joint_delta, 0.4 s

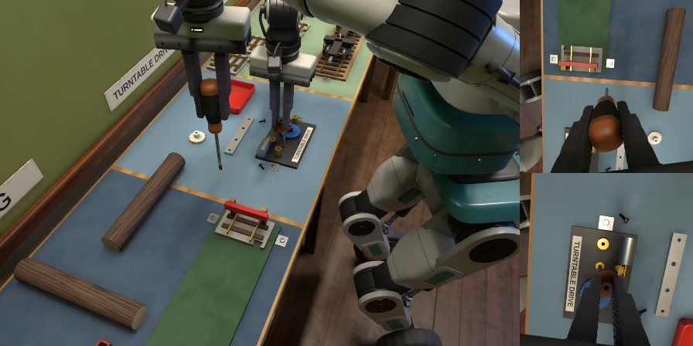R joints 96 25 -96 109 94 -85 16, 393 -61 879, 0 0 -100, 92 -40 0, 14. L joints 124 19 -113 72 124 -91 126, 520 120 1055, 0 0 -100, 98 -18 0, 29. Torso joints 313. Base. Camera 450 640 1455, -1 -68 -73, -100 3 -2

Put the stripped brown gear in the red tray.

R494606504457497485352486 L500500500500500500500471 B500500500
